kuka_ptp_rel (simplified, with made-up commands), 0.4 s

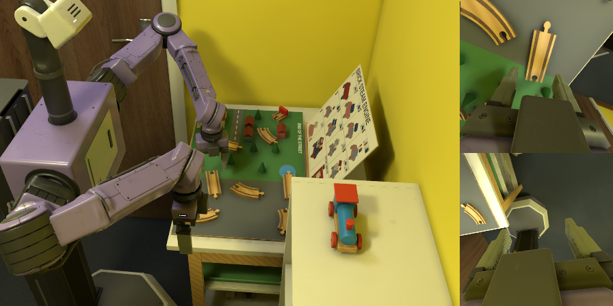R joints 152 48 46 126 -27 -92 85, 383 -182 992, 0 0 -100, 0 -100 0, 94. L joints 124 64 43 132 -67 -81 10, 376 238 817, 0 0 -100, -96 -26 0, 60. Torso joints 669. Base. Camera 562 -923 1882, -9 75 -65, 99 11 -1

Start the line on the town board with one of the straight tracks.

L: PTP_REL {A1 -0.11, A2 -0.16, A3 -0.19, A4 -0.14, A5 -0.27, A6 0.35, A7 -0.12}
